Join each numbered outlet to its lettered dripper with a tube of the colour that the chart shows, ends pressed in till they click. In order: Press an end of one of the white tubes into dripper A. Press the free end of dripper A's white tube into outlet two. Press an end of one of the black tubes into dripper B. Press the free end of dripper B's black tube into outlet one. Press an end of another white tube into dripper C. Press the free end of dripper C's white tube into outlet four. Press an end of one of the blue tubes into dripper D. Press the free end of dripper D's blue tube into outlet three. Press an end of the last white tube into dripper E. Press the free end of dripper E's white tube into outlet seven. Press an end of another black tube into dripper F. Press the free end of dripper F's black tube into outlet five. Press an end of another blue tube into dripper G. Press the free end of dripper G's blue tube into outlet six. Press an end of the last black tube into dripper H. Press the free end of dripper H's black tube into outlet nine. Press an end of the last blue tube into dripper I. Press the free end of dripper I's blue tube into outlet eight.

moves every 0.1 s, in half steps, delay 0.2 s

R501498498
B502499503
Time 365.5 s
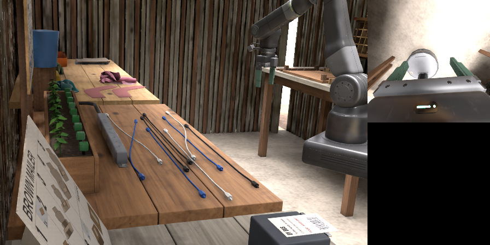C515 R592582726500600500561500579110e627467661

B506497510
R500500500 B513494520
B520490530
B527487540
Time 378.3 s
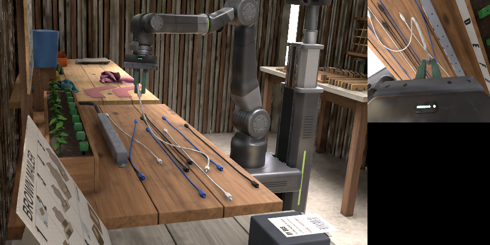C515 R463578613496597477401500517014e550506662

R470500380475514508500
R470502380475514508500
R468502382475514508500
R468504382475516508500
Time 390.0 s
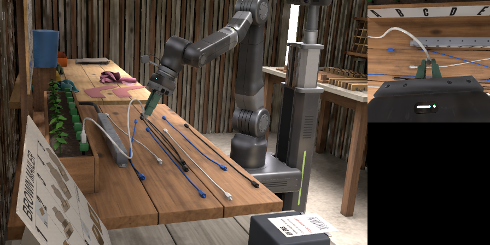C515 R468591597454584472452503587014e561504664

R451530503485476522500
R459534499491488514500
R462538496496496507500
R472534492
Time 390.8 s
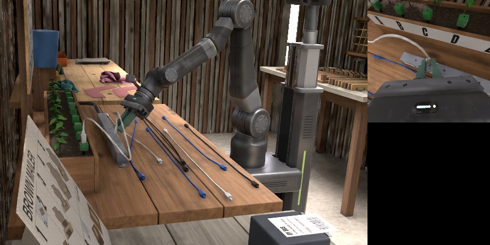C515 R450605596447568449432502574014e547507657

R502508501
R504516501502500500500
R504518501
R502516501
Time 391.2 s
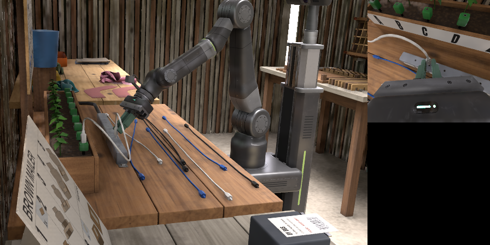C515 R450607596447568450432502574014e546507656

R500518502
R502518501
R502520501
R500524502
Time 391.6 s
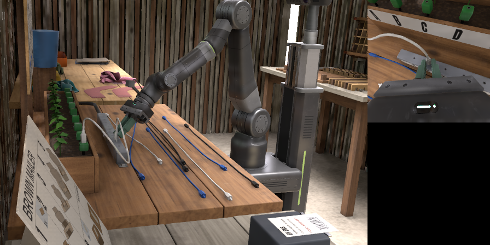C515 R450610596447568450432501574014e545508655

hold
hold
R502512501503500497515
R502508501503500497508
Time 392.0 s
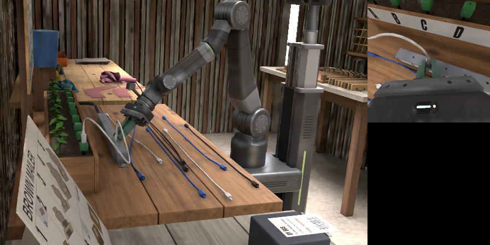C515 R450611596446567449432501574014e544508654

R502506501
R500504502501500496513
hold
hold
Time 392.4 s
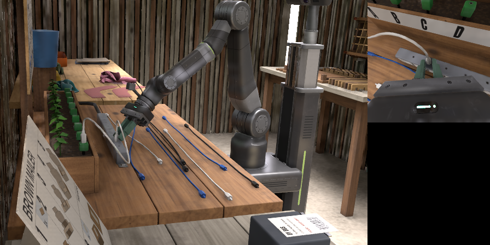C515 R450612596447568450432501574022e544509654

hold
R505496503
R515482511
R526468523500498500500
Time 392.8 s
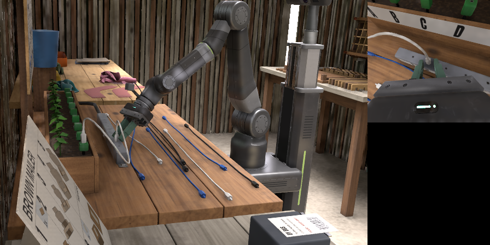C515 R450612597447569450432501574027e544508654

R540456538505494497500
R551452550512488489506
R564456563524478478500
R575462577536468469510
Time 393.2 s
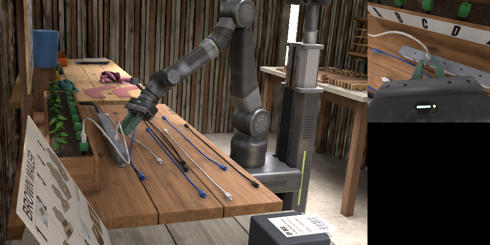C515 R457605602450571450430501571027e554505663

R582470588544462467500
R584476596548460468500
R583486600550460470500
R581490602553460473500
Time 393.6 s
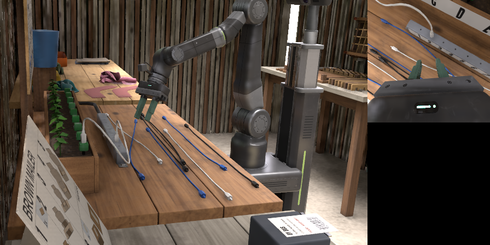C515 R473598619477590463415500553037e564503671

R578496605555460479500
R576500608556460483500
R572506608556460487500
R568512607557460491500
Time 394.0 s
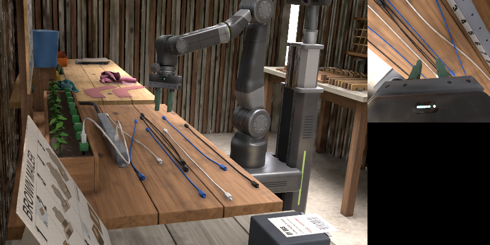C515 R489596641499600497404500527037e570502675

R564520606559460497500
R557526606559460499500
R547536598556462503500
R536544584551464507500
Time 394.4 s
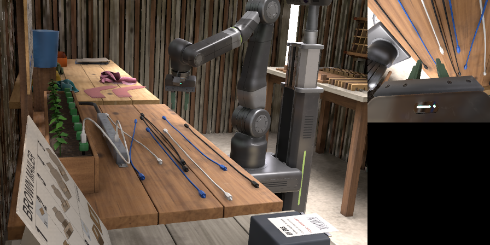C515 R504599664499593538400500498037e577502680

R521546565541470507500
R510544545530478507500
R504536526517488504500
R501524514
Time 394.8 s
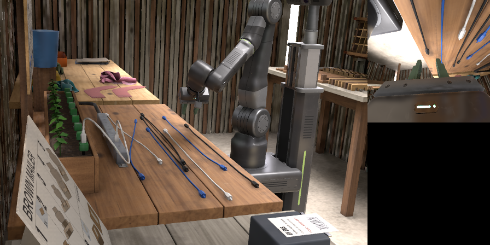C515 R510608680483575564403500474037e575502678

R499512506
hold
hold
hold
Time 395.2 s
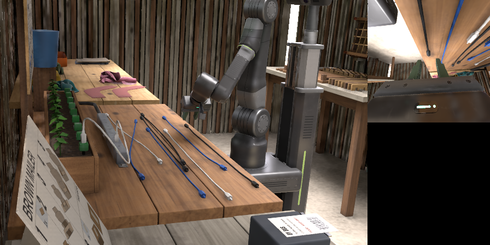C515 R510613683480571567404500471037e572502676

hold
R500500498
R497502497
hold
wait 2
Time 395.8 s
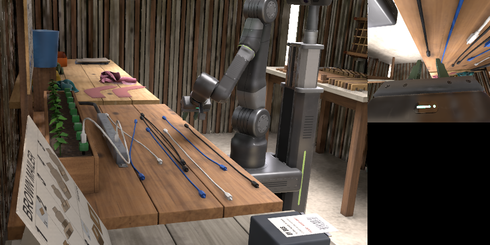C515 R510613682480571567404500471037e572502675

R497506513500500500486
R494514526502500501500
R494524534
R493530532
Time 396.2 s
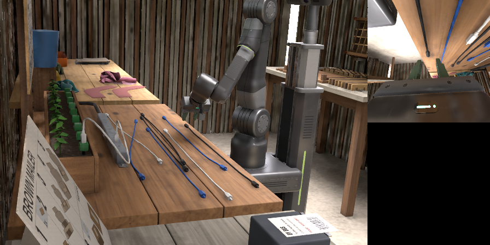C515 R510614684480571568404500471037e571502674

R495532524
R497528513
R497520507
R499512502500498500500
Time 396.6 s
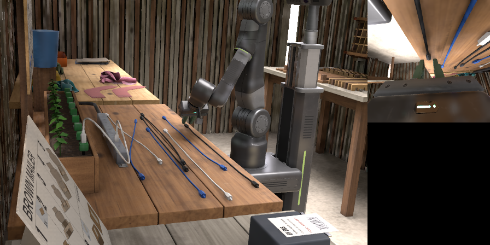C515 R508620690479570568404500471023e564503670

hold
hold
hold
R500500500500500500478
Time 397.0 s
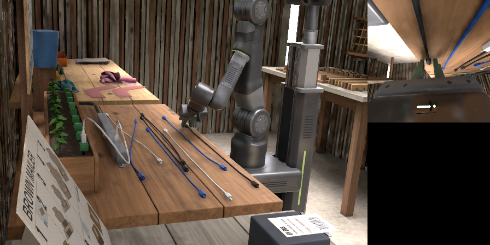C515 R508622690479570568405500470023e563503669

hold
hold
hold
hold
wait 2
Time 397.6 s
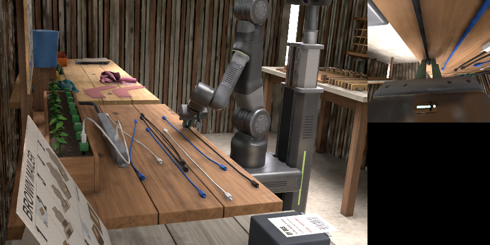C515 R508622690479570568405500470014e563503669

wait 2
R500478498498502500500
R497454495496502499500
R494434485489506496500
R489424472480510494500
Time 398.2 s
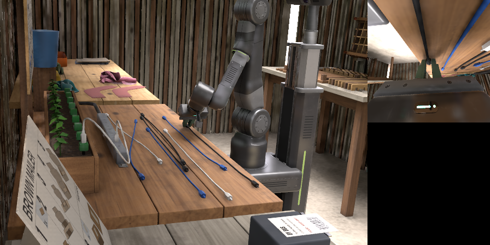C515 R508619690479571568404500471014e568502673

R481414453474514494500
R473412438472516494500
R466416426472516492500
R461422421470514495500
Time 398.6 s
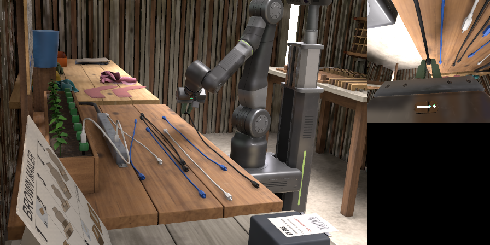C515 R504600681488583555402499480014e581503682

R457430413470514495500
R454434410469516497500
R451440405469516497500
R449444403469514497500
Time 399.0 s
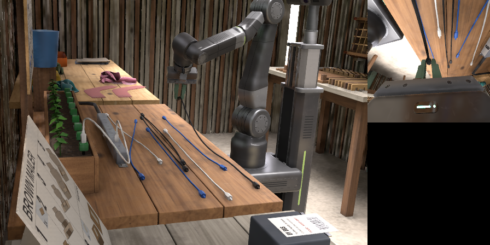C515 R497586665496592538401500489014e577502679

R448450401469514499500
R448456401469516501500
R445460398467516501500
R443462394467514501500
